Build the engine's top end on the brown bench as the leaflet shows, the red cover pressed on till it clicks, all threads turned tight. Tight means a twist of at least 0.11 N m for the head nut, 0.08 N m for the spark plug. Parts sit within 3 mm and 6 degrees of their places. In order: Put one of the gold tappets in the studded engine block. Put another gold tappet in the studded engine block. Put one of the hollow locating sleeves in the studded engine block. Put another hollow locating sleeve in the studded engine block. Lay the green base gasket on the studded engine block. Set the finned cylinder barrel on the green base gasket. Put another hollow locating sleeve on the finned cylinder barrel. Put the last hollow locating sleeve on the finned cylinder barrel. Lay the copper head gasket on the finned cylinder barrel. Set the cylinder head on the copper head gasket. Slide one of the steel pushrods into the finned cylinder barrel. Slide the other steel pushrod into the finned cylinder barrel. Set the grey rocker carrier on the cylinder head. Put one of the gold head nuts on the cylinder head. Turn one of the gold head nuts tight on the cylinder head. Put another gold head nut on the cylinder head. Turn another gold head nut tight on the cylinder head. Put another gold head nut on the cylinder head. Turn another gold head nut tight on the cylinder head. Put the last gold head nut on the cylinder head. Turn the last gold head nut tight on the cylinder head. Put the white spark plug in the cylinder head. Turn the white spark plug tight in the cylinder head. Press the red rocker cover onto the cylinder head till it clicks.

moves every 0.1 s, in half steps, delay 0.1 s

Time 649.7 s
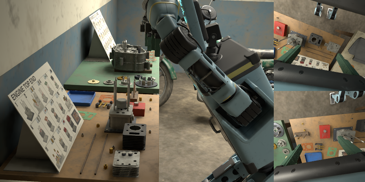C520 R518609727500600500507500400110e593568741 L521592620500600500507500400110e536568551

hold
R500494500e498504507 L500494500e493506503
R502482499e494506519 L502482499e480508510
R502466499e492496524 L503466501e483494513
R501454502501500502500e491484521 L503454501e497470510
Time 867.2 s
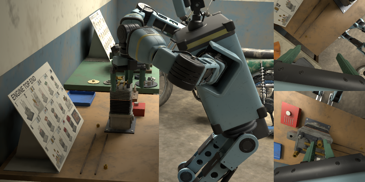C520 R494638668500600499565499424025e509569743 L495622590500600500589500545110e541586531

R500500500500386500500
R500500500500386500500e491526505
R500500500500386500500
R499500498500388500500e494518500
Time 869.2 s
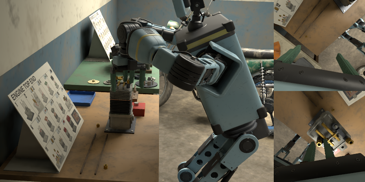C520 R494639667500600500421500561025e504586744 L495622590500600500589500545110e541586531

hold
hold
R498500501500528500500
R500500500500574500500
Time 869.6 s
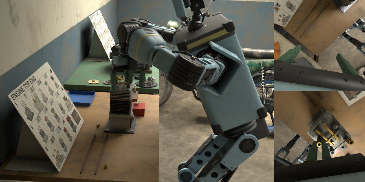C520 R494639667500600500423501563013e504586744 L495622590500600500589500545110e541586531

R498500501500604500500e503486503
R498500501500612500500
R498500501500614500500e503480501
R499498503500614500500
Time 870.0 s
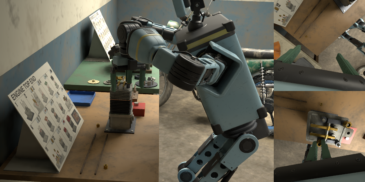C520 R494639667500600499489501599013e505582744 L495622590500600500589500545110e541586531

R499498503501614502500
R499498503500614500500e506478498
R499498503500614500500
R499498503502614499500e506476493
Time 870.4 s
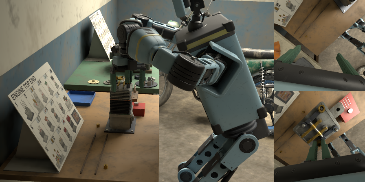C520 R494639667500600499569501573013e506578744 L495622590500600500589500545110e541586531

R499498503502614499500
R500498504502614499500
R500498504502614499500e509470497
R500498504502614499500
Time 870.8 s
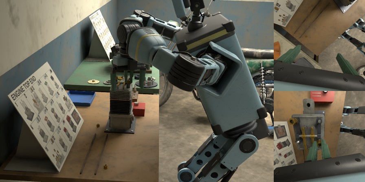C520 R494639667500600499600500494013e508573743 L495622590500600500589500545110e541586531

R501498504502614499500
R501498504502614499500e510472492
R501498504502614499500
R501498504502614499500e512470491
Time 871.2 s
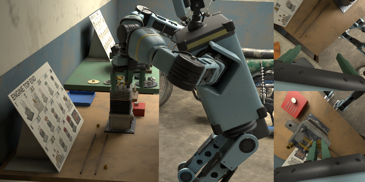C520 R494639667500600499560499420013e510568742 L495622590500600500589500545110e541585531

R501498504502614499500
R501498504502616499500e515466490
R501498504502614499500
R503498503502614499500e518466485
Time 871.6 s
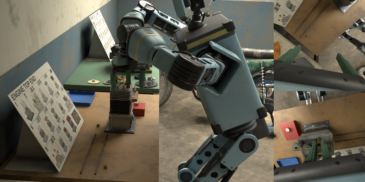C520 R494639667500600499476499403013e512561740 L495622590500600500589500545110e541586531

R503498503500614500500
R501498502500614500500e521464482
R501498502502588499500
R501498502502542499500
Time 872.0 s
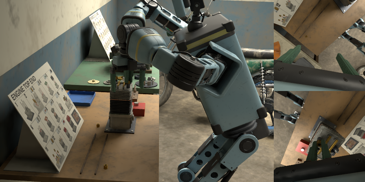C520 R494639667500600499412500453013e516554736 L495622590500600500589500545110e541586531

hold
hold
hold
R501498502500500500512
hold
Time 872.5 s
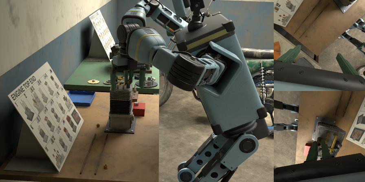C520 R494639667500600499407500463013e517554736 L495622590500600500589500545110e541586531

hold
hold
R500500500500472500500
R500500500500426500500e487520511
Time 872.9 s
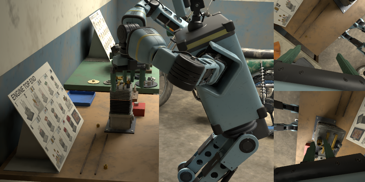C520 R494638668500600499408500460025e516555737 L495622590500600500589500545110e541586531

R500502500500396500500
R500500500500388500500e481532513
R500502500500386500500
R500500500500386500500e485532512
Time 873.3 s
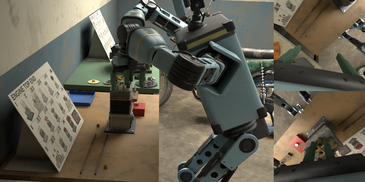C520 R494638668500600499462499407025e512562740 L495622590500600500589500545110e541585531

R500500500500386500500
R499500498500386500500e488528507
R500500500500386500500
R500500500500388500500e489528504
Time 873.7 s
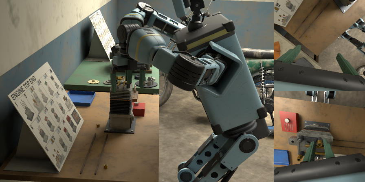C520 R494638667500600499547499412025e509568742 L495622590500600500589500545110e541586531

R500502500500386500500
R500500500500386500500e492522501
R502500499500386500500
R500500500500386500500e493522505
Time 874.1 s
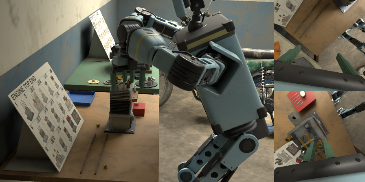C520 R494638668500600499598499479025e507574744 L495622590500600500589500545110e541586531

R500502500500386500500
R500500500501386502500e494520502
R500500500500386500500
R500500500500388500500e496514501
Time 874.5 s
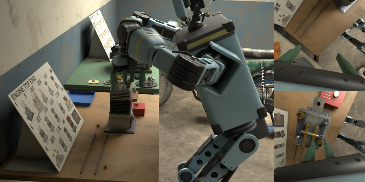C520 R494639668500600500579500562025e506579744 L495622590500600500589500545110e541586531

R500500500500388500500
R500502500500386500500
R500502500500386500500e496518500
R500500500500386500500
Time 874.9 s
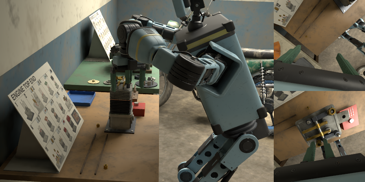C520 R494639668500600500504500600025e505583744 L495622590500600500589500545110e541586531

R499498498500386500500e497512499
R500500500500386500500
R500500500500412500500
R500502500500458500500
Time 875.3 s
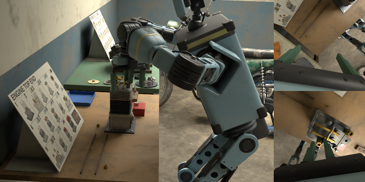C520 R494639667500600500428500569025e504587744 L495622590500600500589500545110e541585531

hold
hold
R500500500500502500475
hold
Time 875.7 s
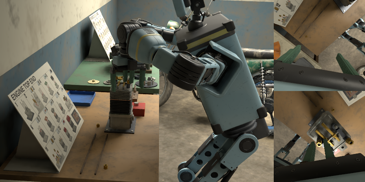C520 R494639667500600500421500561025e504587744 L495622590500600500589500545110e541585531

R500500500500500500500
hold
R500500500500508500500
R500500500500548500500e503486501
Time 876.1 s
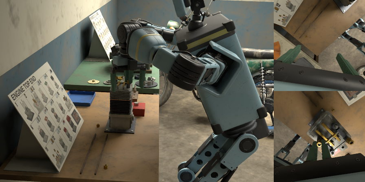C520 R494639667500600500422500562013e504587744 L495622590500600500589500545110e541585531

R500500500500590500500
R498500501500610500500
R498500501500612500500e504480499
R499500503500612500500
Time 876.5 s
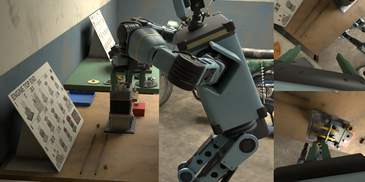C520 R494639667500600500477501597013e505583744 L495622590500600500589500545110e541586531

R499500503500612500500
R499500503500614500500e506478498
R499500503500614500500
R499500503502612499500
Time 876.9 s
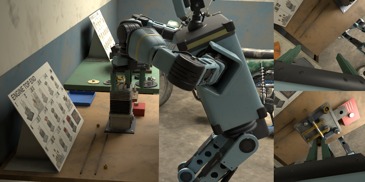C520 R494639667500600499559501580013e506579744 L495622590500600500589500545110e541586531

R499500503502612499500e504482494
R499500503502614499500
R500500504502614499500e508474499
R500500504502612499500
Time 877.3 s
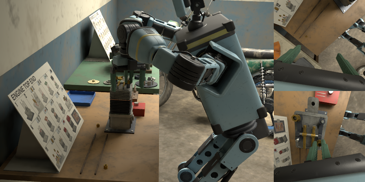C520 R494639667500600499600500507013e507575743 L495622590500600500589500545110e541586531

R501500504502612499500
R501500504502612499500e509472490
R501500504502612499500
R501500504502614499500
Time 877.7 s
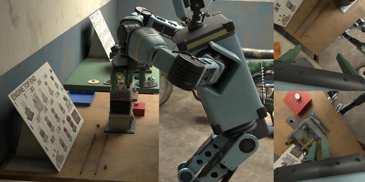C520 R494639667500600499571499429013e509569742 L495622590500600500589500545110e541586531

R501500504502614499500e511470489
R501500504502612499500
R501500504502612499500e514468486
R501500502502612499500
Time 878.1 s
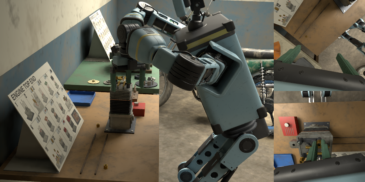C520 R494639667500600499492499400013e512563740 L495622590500600500589500545110e541586531

R501500502502614499500e516468486
R501500502500614500500
R501500502500606500500e520464484
R501500502500566500500
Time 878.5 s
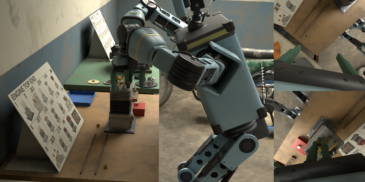C520 R494639667500600499420500440013e515556737 L495622590500600500589500545110e541586531

R501500502500524500500
hold
hold
R501498502502502499512
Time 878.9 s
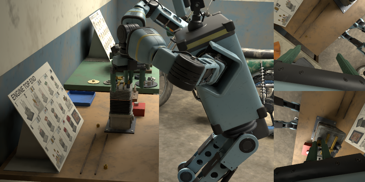C520 R494639667500600499410500456013e516555736 L495622590500600500589500545110e541586531

hold
hold
hold
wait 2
R500470506 L483500534505512502460
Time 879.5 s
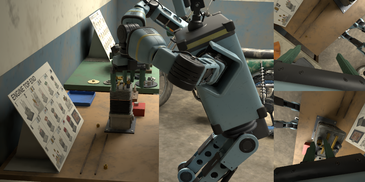C520 R494639668500600500410500457025e516555736 L495622590500600500589500545110e541586531

R503442520500498500500 L466500570513524506460
R507450559498492501500 L455500596517532506460
R512474596500486500500e518510606 L451500610522536507460
R513484615500484500500 L450500617524538506460
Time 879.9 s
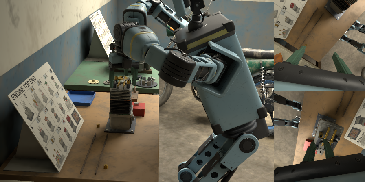C520 R495629677500600500412500453025e520553751 L487622606497599511596500527070e529583539

R514488617500484500500e530534621 L449500615523538504465e434494559
R514488617502484499500e539538616 L451500614522538502500e435498565
R514490617502484499500e551536607 L451498614524538502500e435506571
R514488617500484500500e556548605 L451498614525538499500e437512577
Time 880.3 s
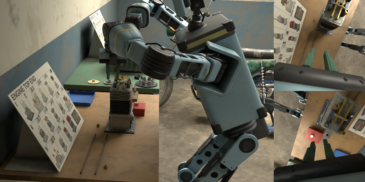C520 R498627703500600500418499443025e529560777 L476622631501596528600500498028e514583554

R514488617500484500500 L453498614525538497500
R514488618502484499500 L453502614524538495500
R514488617502484499500 L455512609521538494500
R514488617502484499500 L463538591518532496500
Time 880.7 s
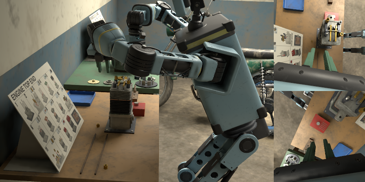C520 R501624729499600499425499433025e544571797 L465622656514590542595499469028e500588575

R515488614502484499500 L472568568514522497500
R512490596502486499500e566532539 L484590538509512497500
R508492572502490499500 L494600513
R504494539 L498606501e499548498
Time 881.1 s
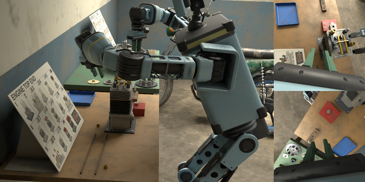C520 R504622752499600500433499426025e559579806 L460638669524585547589500455028e496600584

L499608498501500502500e502546495
L497606499
L499606498
L500606500
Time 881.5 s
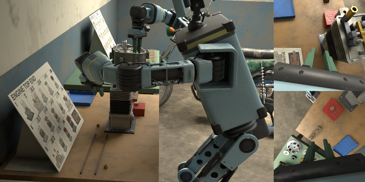C520 R504621755500600500434500425025e560580807 L460662669523585547589500455028e497611584

L500604500
L500590500500500500500
L500572500
L499542498
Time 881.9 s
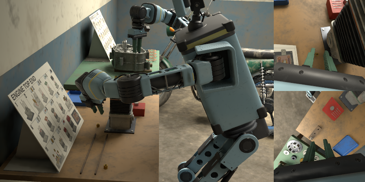C520 R504621755500600500434500425025e560580807 L460683669524585547589500455028e498622587

hold
hold
hold
L499518503500496500500
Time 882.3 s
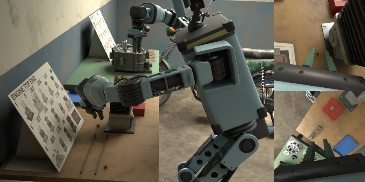C520 R504621755500600500434500425025e560580807 L460686669524585547589500455028e499623588

L499538503500492500500
L500542500
L500534500
R501500502 L500520500
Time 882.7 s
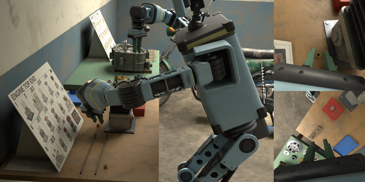C520 R504621755500600500434500425025e560580807 L460694669522585548591500458028e499627589

hold
L500500500
L500500500500500500472
hold
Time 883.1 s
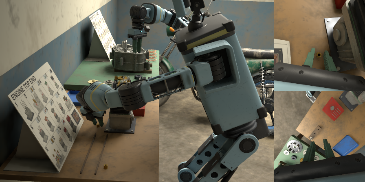C520 R504621755500600500434500425025e560580807 L460695669522585548591500458025e500627589

hold
hold
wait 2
L500462500
L500422500e490454480
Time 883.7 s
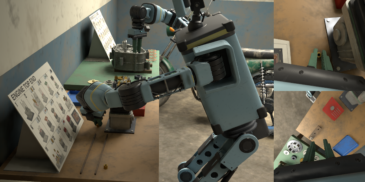C520 R504621755500600500434500425025e560580807 L461695669522585548591500458013e499626588

L499398498e488440479
L502392499
L503384501
L503384503500502500500
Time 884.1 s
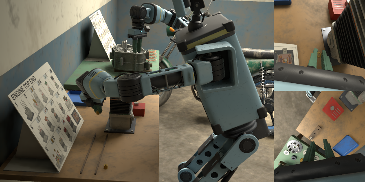C520 R504621755500600500434500425025e560580807 L460672669522585548591501458013e497613584

L510386505499510498500
L520392508499516498500
L525412510500518500500
L528434511500520500500
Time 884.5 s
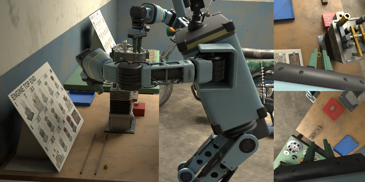C520 R504621755500600500434500425025e560580807 L463647670525585546587500451013e496602584

L529450510500522500500
L535458513500524500500e497474516
L558460523500532500500e496474523
L585462534499542498500e495480532
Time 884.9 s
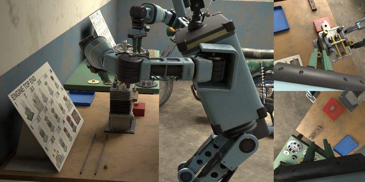C520 R504621755500600500434500425025e560580807 L471636673533585541577501436013e496596588

L600480539499548498500e495492538
L603498541500546500500e495502538
L585508534502536499500e496506534
L562510524499526498500
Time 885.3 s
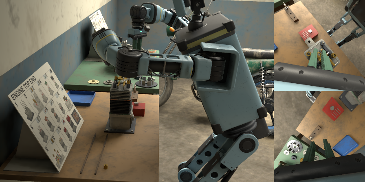C520 R504621755500600500434500425025e560580807 L492633682545585527551501414013e494596596

L533502513500514500500
hold
hold
hold
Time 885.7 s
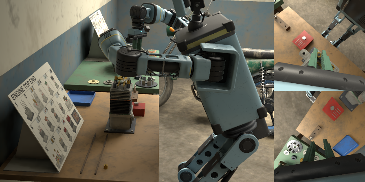C520 R504621755500600500434500425025e560580807 L498633684547585523543501410013e494596598

hold
L500508500
L500514500
L500516500499500498500
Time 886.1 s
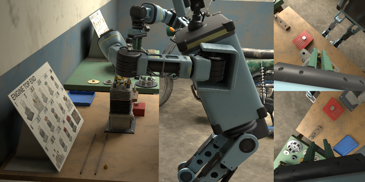C520 R504621755500600500434500425025e560580807 L498635684547585523543501410013e494597598

L498516501
L500510500
hold
L500502500
hold
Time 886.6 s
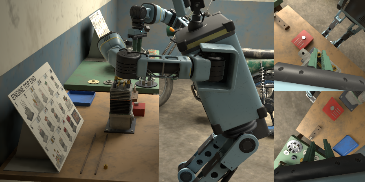C520 R504621755500600500434500425025e560580807 L498637684548585523543500410013e494598598

L500502500500500500512
hold
hold
hold
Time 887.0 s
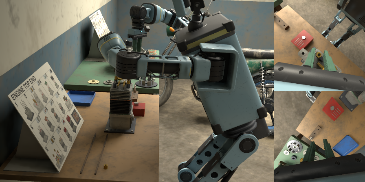C520 R504621755500600500434500425025e560580807 L498637684548585523543500410025e494598598

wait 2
L498488501499478503500
L495478504496454508500
R501500497500498500500 L493482505493434509500
L493494505489416511500
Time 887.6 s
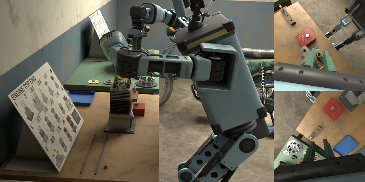C520 R504621755500600500434500425025e560580807 L497634685535588533569500428025e495594592

R500500500 L491498505486410509500e513444465
L493498503488412507500e515426484
L492498501486412503500e518420502
L493498498485412501500
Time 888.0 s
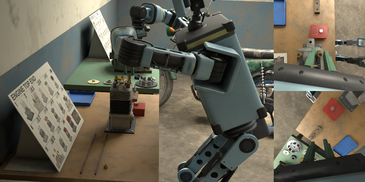C520 R504621755500600500435500424025e560580807 L496634685506593537599499487025e498579588

L495500498485416499500
L496500495486422497500
L499500496488436496500
L499500496492448496500
